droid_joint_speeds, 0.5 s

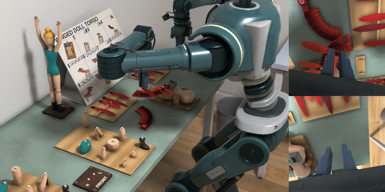R joints 81 55 -81 132 87 -95 76, 334 -186 139, 0 0 -100, 0 -100 0, 22. L joints 88 40 -94 124 -94 86 -30, 350 118 112, 0 0 -100, 91 -41 0, 11. Torso joints 316. Base. Camera -338 1396 909, 41 -76 -50, -88 -47 1

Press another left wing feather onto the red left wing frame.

[0.02, 0.00, 0.02, 0.00, 0.04, -0.02, 0.00, 0.80, 0.00, -0.16, -0.03, 0.17, -0.03, -0.01, 0.16, 0.92, -0.012, 0.000, 0.000, 0.000]
